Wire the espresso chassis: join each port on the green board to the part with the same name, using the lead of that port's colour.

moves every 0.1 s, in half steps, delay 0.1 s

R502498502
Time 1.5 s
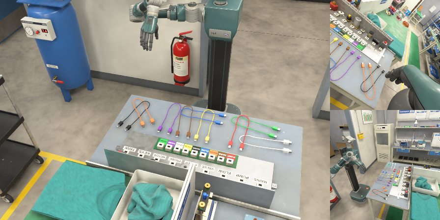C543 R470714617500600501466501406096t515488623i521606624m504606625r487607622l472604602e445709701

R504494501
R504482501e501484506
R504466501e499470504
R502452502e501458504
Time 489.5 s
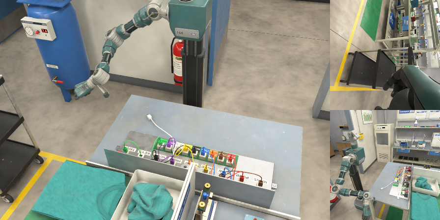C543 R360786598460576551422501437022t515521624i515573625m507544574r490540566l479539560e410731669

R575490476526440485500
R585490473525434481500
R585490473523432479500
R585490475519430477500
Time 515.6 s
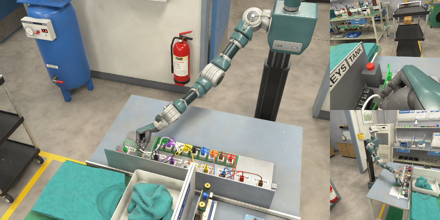C543 R454779487474574438408501540000t516536626i518551626m506543567r490541560l479540554e547734568

R506536506t499516495i501487495m500501499l500500499
R506540506t499517494i501486494r500501498
R508542506t499519494i502485494m500501498l500501498
R508546506t499520493i503484493r500501498
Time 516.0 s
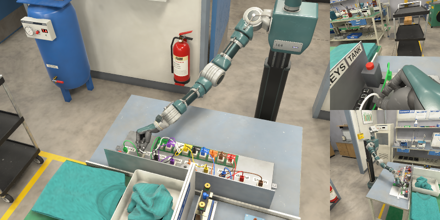C543 R454780488473573437408501540000t518537626i516552626m506544566r490542559l479540554e546733567

R510548504t499520493i503482493m500500498r500501498
R507542502
Rm500500498l500500499
R508542503
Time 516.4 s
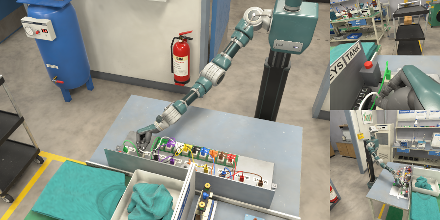C543 R454781488473572436408501540000t519537626i517551626m506544564r490542557l479541552e546733567

R510542504
hold
hold
hold
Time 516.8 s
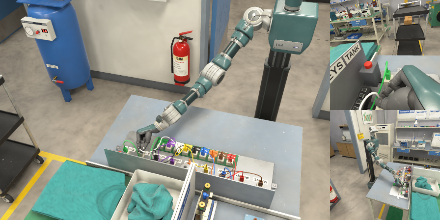C543 R454781489473572436408501540000t519537626i517551625m506545563r490543557l478541552e546734568

R507520499
R507502496
R506492494
R507486496
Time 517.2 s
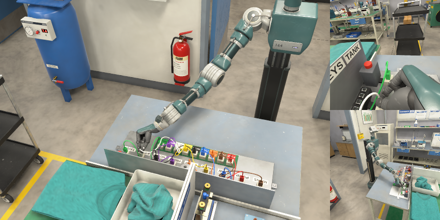C543 R454781488474574438408501540000t518537626i517551626m506545563r490543557l478541552e546734568

R507486499
hold
R506488497
R506488497t499514496i502487496
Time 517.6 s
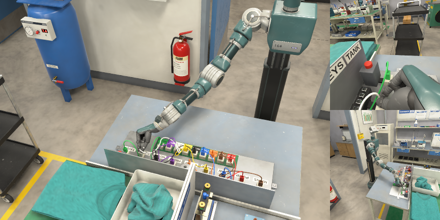C543 R454780488474575439409501541000t516539625i516552626m506545563r490543557l478541552e547735568

Rt500511497i502490497m500500501
Rt500505498i501495499m500500503r500499502l500500501
Rt499495499i499506500m500500506r500499504l501498505
Rt499488499i498515500m500500506r500498508l500499504
Rt500487499i498518500m500500506l501498506
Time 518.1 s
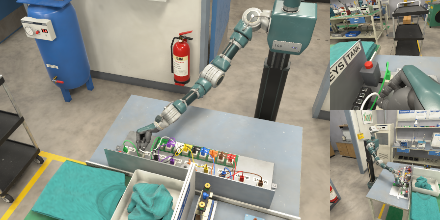C543 R454780488474575439409501540000t515537625i516555626m506544567r490541560l478540554e547735568

Ri499513498m500500505r500499505
Rt500496500i500505499m500500502
Ri500500499m500500502l500500501
R503496506i500499500
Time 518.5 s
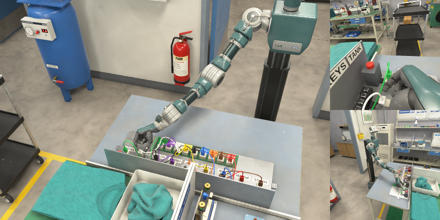C543 R454779488474575439408501540016t515526624i515569625m506544573r490540566l479539559e547735568

R505488520i500499500m500499501
R506478541m500499501e495528544
R504468571
R499462595498500504500
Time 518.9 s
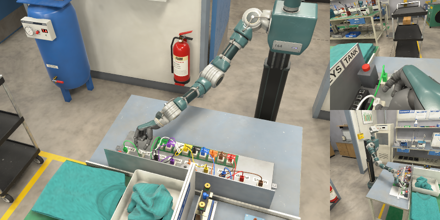C543 R455777493474575439409501540015t515526624i515568625m506543574r490540566l479539559e547738573

R496462609487496507500
R493466614473490512500t500497500i500503500
R492472616456482520500t500491500i500508500
R489474616450476526500t500489500i500511500e505518661
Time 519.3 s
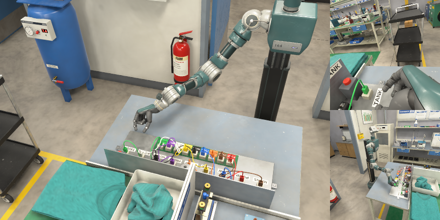C543 R453769514473565429407501536017t515524624i515570625m506543574r490540566l479539559e548749595

R486470613468466522500e463462679
R482466608497456517500
R482466606527460502500i500501500e397336656
R482468603548470490500e407314614
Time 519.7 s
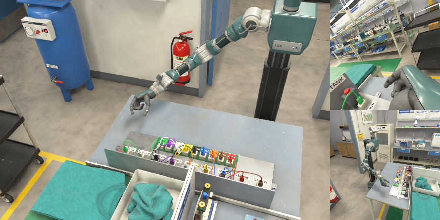C543 R450763537485550415401492512032t515515624i515579625m506543574r490540566l479539559e542743630

R489472587550480486500e432336568
R493480571538486488500e459378539
R496492554520492492500e482432522
R498500538e497474514
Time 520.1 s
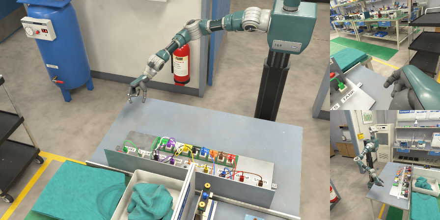C543 R447759554501573432400499498032t515514624i515579625m506543574r490540566l479539559e528712647

R499504523501500499500e501492507
hold
hold
hold
hold
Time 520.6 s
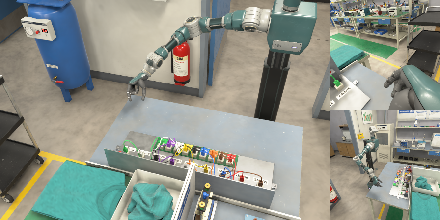C543 R447760558502574433400500498032t515514624i515579625m506543574r490540566l479539559e528709649

hold
R504500502
hold
hold
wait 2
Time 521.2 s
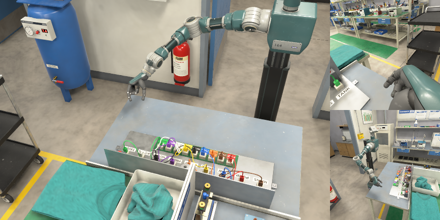C543 R447760558502574433400500498032t515514624i515579625m506543574r490540566l479539559e528709650

hold
hold
hold
hold
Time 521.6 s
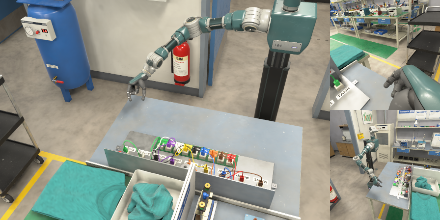C543 R447760558502574433400500498032t515514624i515579625m506543574r490540566l479539559e528709650

hold
hold
hold
hold
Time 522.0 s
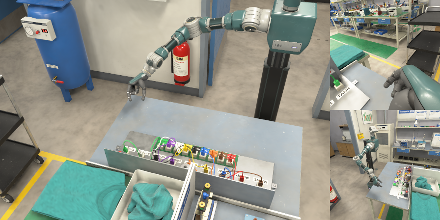C543 R447760558502574433400500498032t515514624i515579625m506543574r490540566l479539559e528709650

done
